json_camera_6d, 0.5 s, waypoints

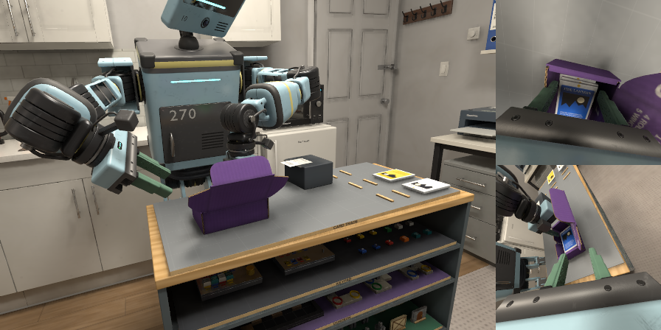R -159 31 545, 63 45 64, 25 65 -71, 40. L -9 88 745, 5 96 27, 40 23 -89, 75. Base. Camera 343, -5 -96 -28
{"right": {"position": [-0.159, 0.031, 0.545], "rotation": [0.738, -0.608, -0.293, 0.255, 0.653, -0.713], "gripper": 0.040}, "left": {"position": [-0.009, 0.088, 0.745], "rotation": [0.916, -0.157, 0.368, 0.396, 0.231, -0.889], "gripper": 0.075}, "base": [0.000, 0.000, 0.000]}

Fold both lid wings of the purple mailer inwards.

{"right": {"position": [-0.159, 0.031, 0.545], "rotation": [0.738, -0.609, -0.291, 0.256, 0.651, -0.715], "gripper": 0.040}, "left": {"position": [0.030, -0.005, 0.702], "rotation": [0.834, 0.092, 0.543, 0.503, 0.277, -0.819], "gripper": 0.040}, "base": [0.000, 0.000, 0.000]}
